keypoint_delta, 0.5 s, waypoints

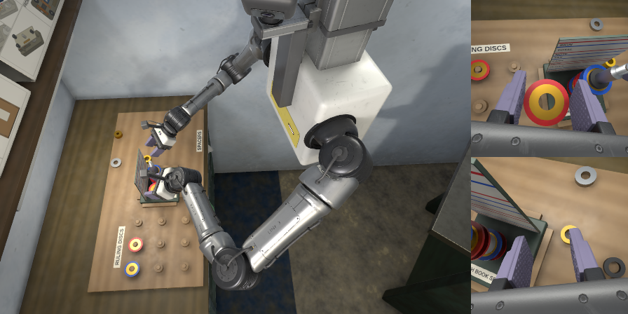R -339 1098 688, -67 64 -38, -49 0 87, 46. L -288 1010 477, -75 64 16, 21 0 98, 53. Base. Camera 2068, 0 86 51, 100 1 0

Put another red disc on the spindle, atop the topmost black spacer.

R446547511509500493502500489 L471466594498500492501500507 B500500500
